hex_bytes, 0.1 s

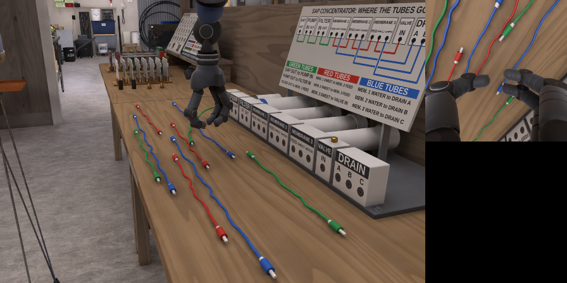R -14 307 1040, 0 100 1, 69 0 72, 22, tips 0 -23 159, 15 22 160, -15 22 160. Base. Camera 391, 0 32 95, 100 0 0

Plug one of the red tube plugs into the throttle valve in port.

70E73083380F8048BEDA1800800800800800800800800800800800800
